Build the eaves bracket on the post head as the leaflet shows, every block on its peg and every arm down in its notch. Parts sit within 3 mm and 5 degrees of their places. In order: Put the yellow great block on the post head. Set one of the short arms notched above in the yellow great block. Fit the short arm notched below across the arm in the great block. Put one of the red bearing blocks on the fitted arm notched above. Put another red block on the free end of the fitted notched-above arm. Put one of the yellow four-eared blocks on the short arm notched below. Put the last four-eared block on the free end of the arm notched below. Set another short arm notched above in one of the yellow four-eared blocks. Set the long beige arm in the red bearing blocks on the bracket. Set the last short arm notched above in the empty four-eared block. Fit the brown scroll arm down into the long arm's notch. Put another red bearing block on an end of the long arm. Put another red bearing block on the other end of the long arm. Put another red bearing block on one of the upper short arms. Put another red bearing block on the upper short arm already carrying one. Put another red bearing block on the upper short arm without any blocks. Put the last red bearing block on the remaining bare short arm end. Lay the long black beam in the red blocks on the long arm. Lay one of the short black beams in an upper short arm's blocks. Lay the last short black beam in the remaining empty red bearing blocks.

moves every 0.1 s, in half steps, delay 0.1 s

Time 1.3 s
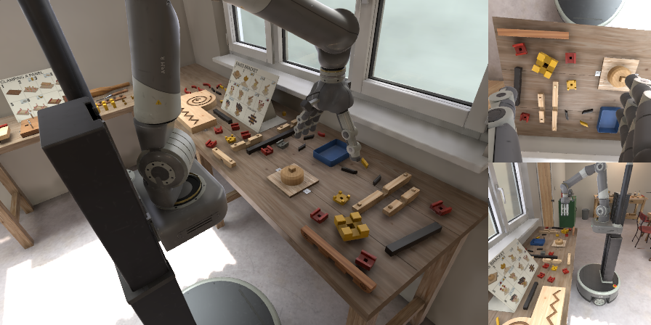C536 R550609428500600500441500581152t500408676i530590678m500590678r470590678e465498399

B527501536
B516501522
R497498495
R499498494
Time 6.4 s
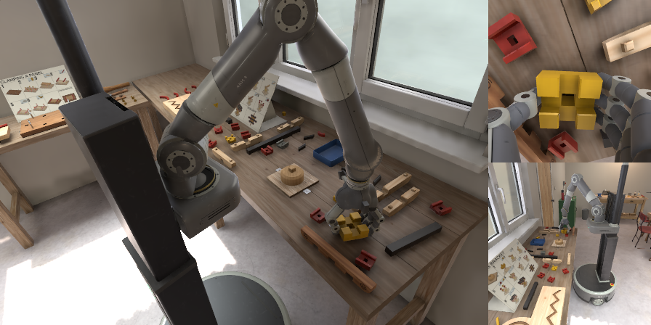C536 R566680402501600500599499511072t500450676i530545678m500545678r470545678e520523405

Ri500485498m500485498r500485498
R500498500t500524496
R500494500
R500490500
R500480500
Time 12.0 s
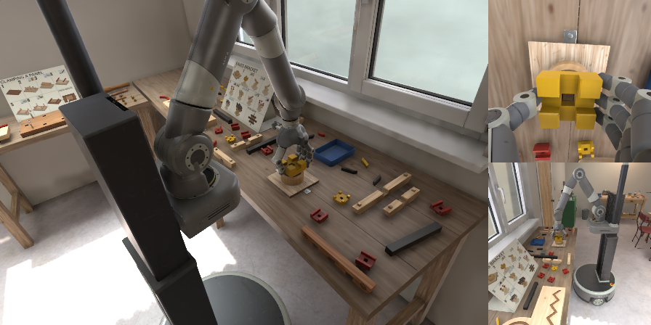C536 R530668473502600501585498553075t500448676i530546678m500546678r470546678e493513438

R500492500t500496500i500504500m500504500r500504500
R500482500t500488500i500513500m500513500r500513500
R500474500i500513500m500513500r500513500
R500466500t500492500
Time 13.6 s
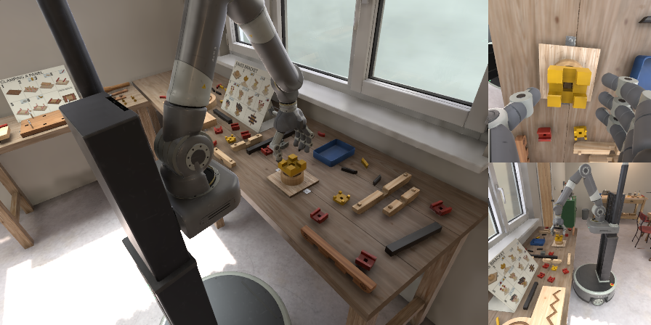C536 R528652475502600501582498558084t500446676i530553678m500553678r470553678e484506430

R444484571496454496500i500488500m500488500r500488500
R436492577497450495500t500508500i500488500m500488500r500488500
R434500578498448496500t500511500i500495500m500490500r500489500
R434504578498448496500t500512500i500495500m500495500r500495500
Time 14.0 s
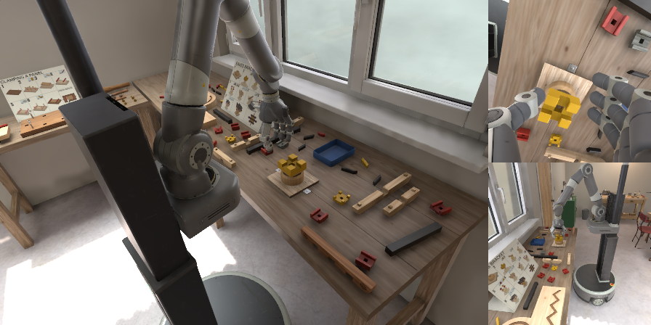C536 R515649491506600500556497583064t500453676i530540678m500540678r470540678e479506434

R434508578498448496500t500502499
R434510578500448496500t500508498i500491499m500493499r500494499e497516538
R434514578502450495500t500503499i500499499m500498499r500498499e497518539
R435516575502450495500t500510499i500497499m500496499r500495499
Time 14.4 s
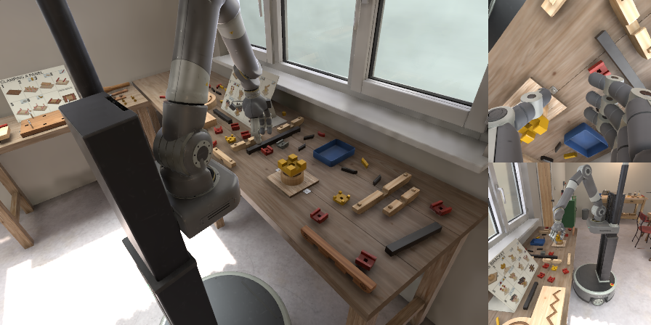C536 R500651509509600501520497598049t500461675i530534678m500534678r470534678e477509442

R435520575502450495500t500501501i500501500m500502500r500501500
R436524577502450495500
R437528574503450496500
R440532573503452496500
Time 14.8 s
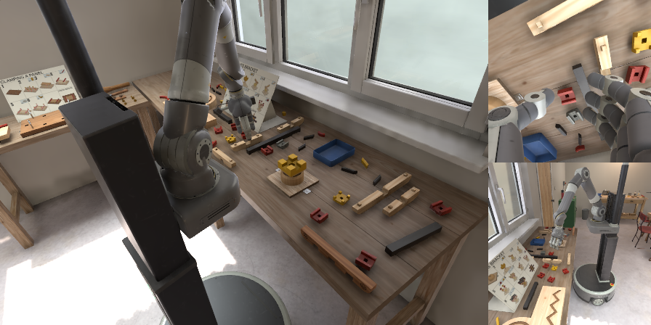C536 R486656526512599505481497598047t500464676i530534678m500534678r470533678e475514453

R446538565504456496500
R452544556505462497500
R469540536504476498500
R486532516502488499500
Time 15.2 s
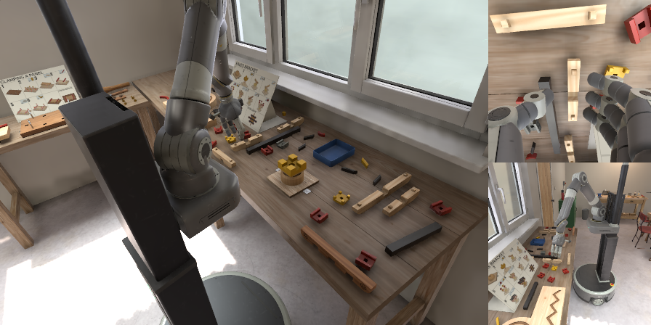C536 R475664539512599511452496588048t500464676i530534678m500535678r470534678e474522464

R497516504
R500504500
hold
hold
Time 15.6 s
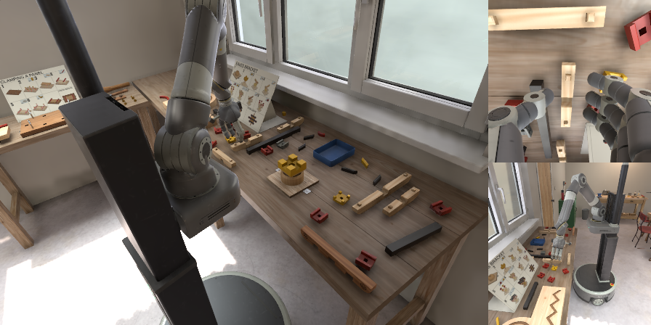C536 R474668540512599511449496586048t500464676i530534678m500535678r470534678e473525468

R498520496t500505500i500496500m500496500r500496500
R495540494
R494544496t500505500i500496500m500496500r500496500
R497536499t500505500i500496500m500496500r500496500
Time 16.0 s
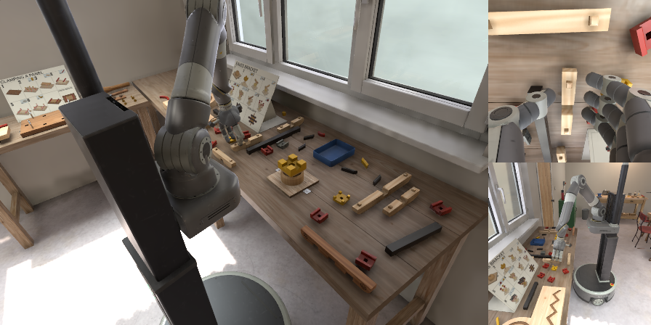C536 R473673540511599511449496586041t500467676i530531678m500532678r470531678e473527470

R499524498t500505500i500496500m500496500r500496500
R499516498t500505500i500496500m500496500r500496500
R500510500t500505500i500496500m500496500r500496500
R500506500t500505500i500496500m500496500r500496500
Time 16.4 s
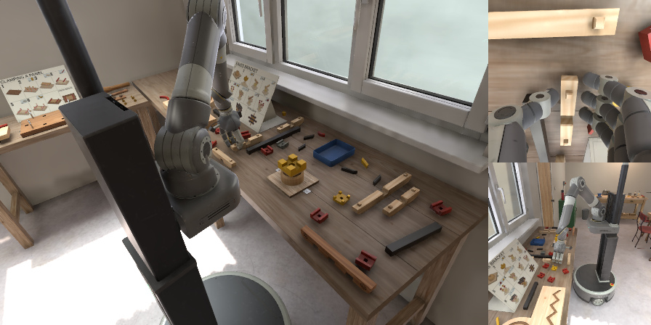C536 R472678540512599511449496586031t500473676i530527678m500527678r470526678e472530473

Rt500505500i500496500m500496500r500496500
Rt500505500i500496500m500496500r500496500
Rt500505500i500496500m500496500r500496500
Rt500499500i500501500m500496500r500496500
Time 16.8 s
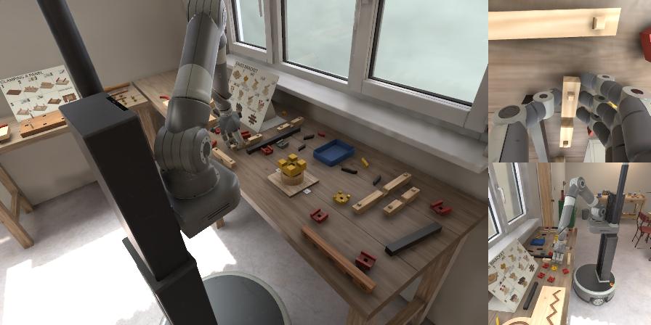C536 R472679540512599512449496586022t500477676i530523678m500523678r470522678e472531473

Rt500501499i500501500m500501500r500501500
Rt500510497i500496499m500497499r500497499
Rt500519492i500491497m500493497r500493497
Rt500523490i500488496m500489496r500489496
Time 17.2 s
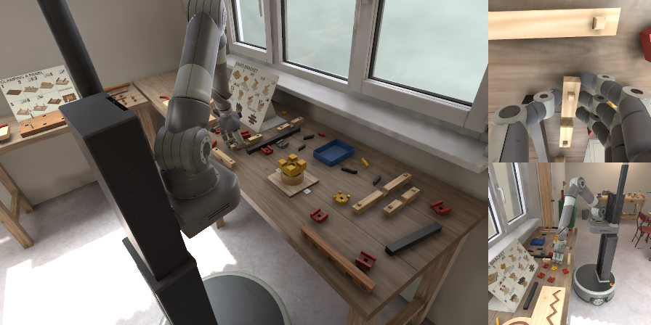C536 R472679540512599512449496586020t500479676i530523678m500522678r470522678e472531473

Ri500488496m500488496r500488496
Ri500487496
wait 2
R500496500i500488496
R500490500
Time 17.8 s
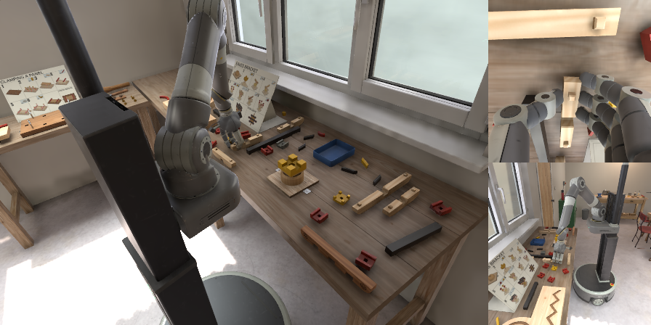C536 R472679540512599512449496586018t500480675i530522678m500522678r470521678e472531473

R502480499
R501470497
R506458490500506500500
R517450480500516500500
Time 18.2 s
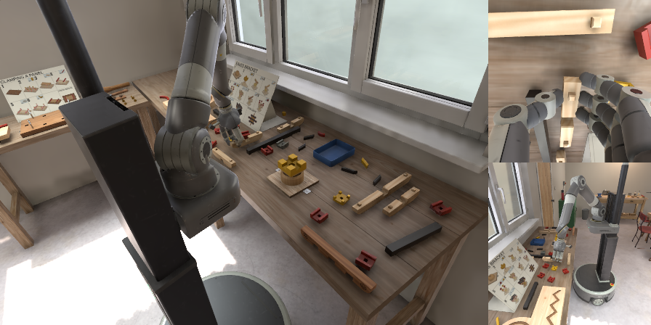C536 R473674539512599512450496586018t500480675i530522678m500522678r470521678e472528471

R535446462500530500500
R549444446500542500500
R556448438500548500500
R558456433500552500500
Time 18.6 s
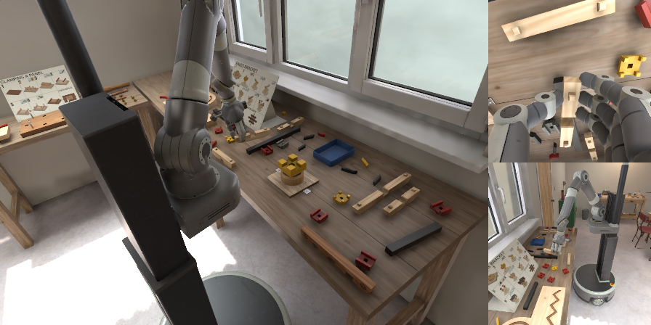C536 R481662530514599509473495596018t500480675i530522678m500522678r470521678e472519461

R562462431500556500500
R562464431500556500500
R563468430500556500500
R563472430497556499500
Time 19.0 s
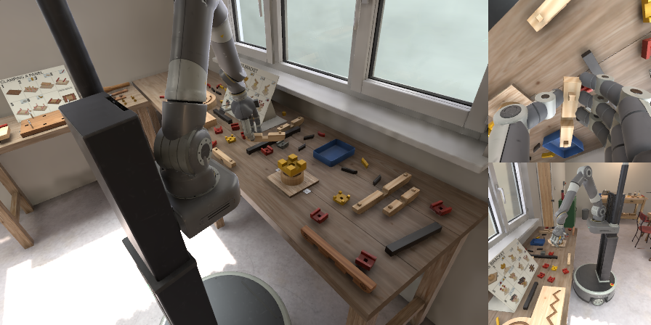C536 R495653515516599504515494599018t500480675i530522678m500522678r470521678e471511450

R565476429497556499500
R564482427499558498500
R565486429499558498500
R563492430500556500500
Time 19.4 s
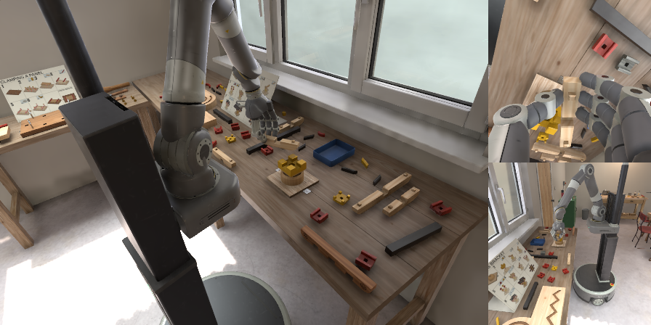C536 R509649499517599496556494583018t500480675i530522678m500522678r470521678e472507442

R558504437500550500500
R549514446497542499500
R531522464497528499500
R516524483499512498500
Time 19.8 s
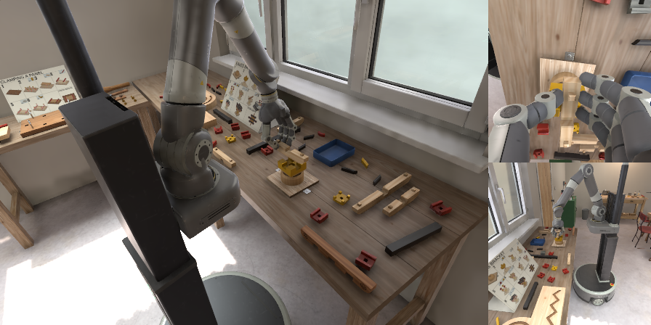C536 R520650486514599490581494558018t500480675i530522678m500522678r470521678e475506439

R506514495499504498500t500520492m500488496r500488496
hold
hold
hold
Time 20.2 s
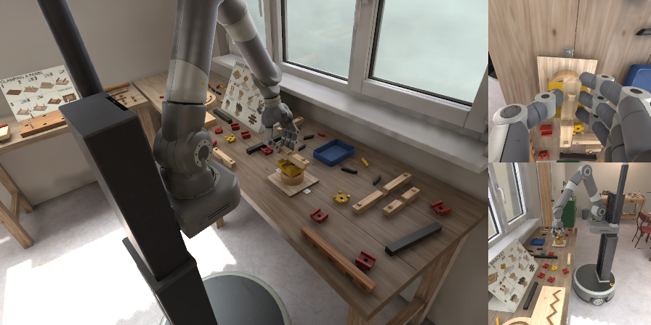C536 R522653484514598490583494555018t500480675i530522678m500522677r470521678e476508441

hold
R499506498
R499512498500498500500
R500514500
R500512500
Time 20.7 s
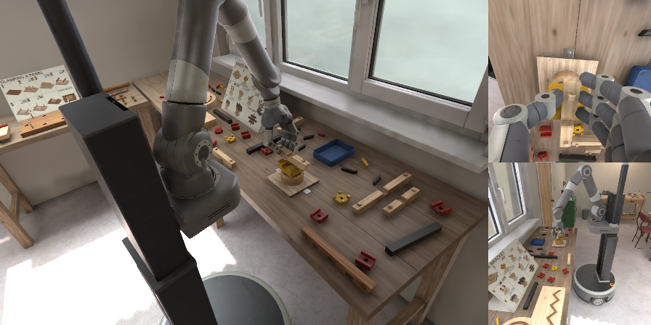C536 R522655484514598490583494556018t500480675i530522678m500522677r470521678e477508442

R500510500
R500510500
R500510500
R500510500
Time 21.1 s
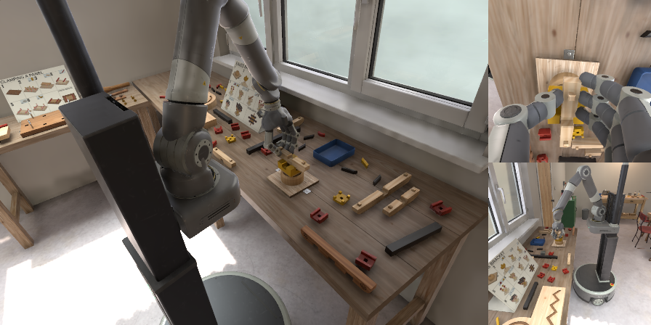C536 R522657484514598490583494556018t500480675i530522678m500522677r470521678e478509443

R499510498
R499510498
R500506500
hold
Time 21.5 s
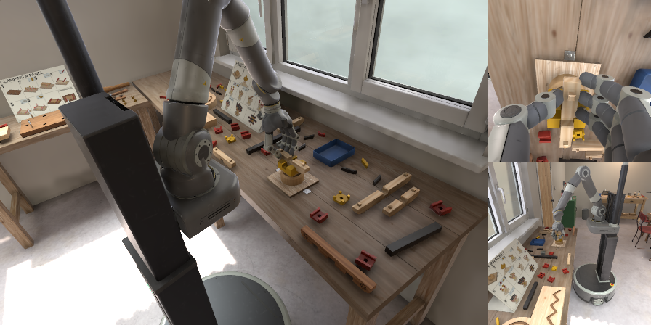C536 R521659484514598490583494556018t500480675i530522678m500522677r470521677e478510445

hold
Rt500510496i500494498m500494498r500494498
R500500500t500501500i500499500m500499500r500499500
Rt500498500i500502500m500502500r500502500
Rt500498500i500503500m500503500r500503500
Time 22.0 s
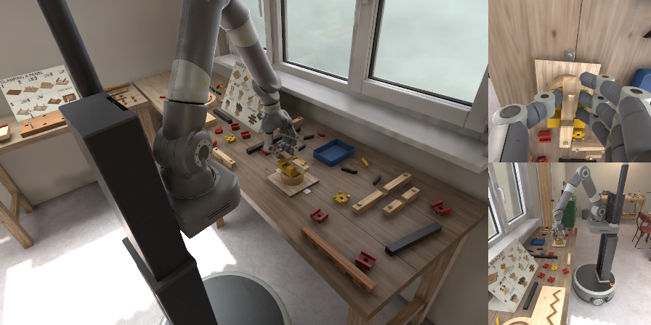C536 R521659484514598490583494556020t500479676i530523678m500522678r470521678e478510445

R502496499t500497500i500504500m500504500r500504500
R502492499t500490500i500508500m500508500r500508500
R500482500t500486500i500510500m500510500r500510500
R496472502i500507500
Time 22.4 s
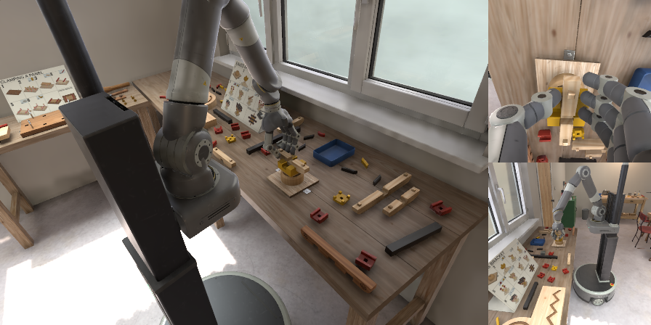C536 R522658484514598490583494556032t500473676i530529678m500528678r470527678e478510444

R485464510t500493500r500505500
R468462521
R443470538501500502500
R422480550
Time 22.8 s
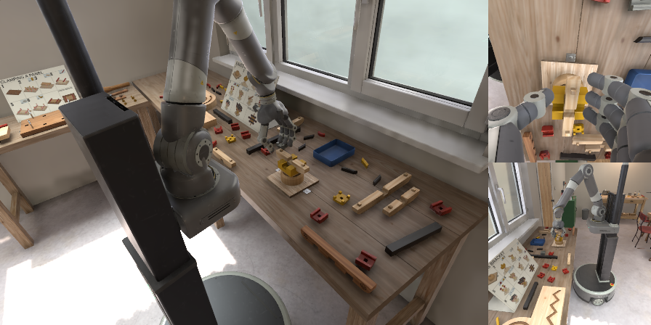C536 R517650488514599490583494556047t500464676i530534678m500534678r470534678e474507440

R413490555501500502500
R409498559
R409506559502500504500
R409512559
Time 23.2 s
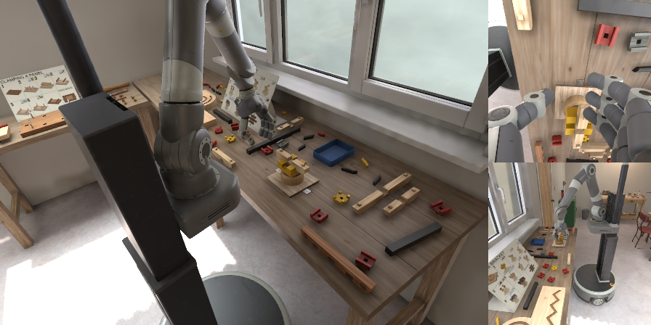C536 R497648500513599491583494556048t500464676i530534678m500534678r470534678e468507443

R411514558
R410516557502498504500
R411520558504498503500
R413524557
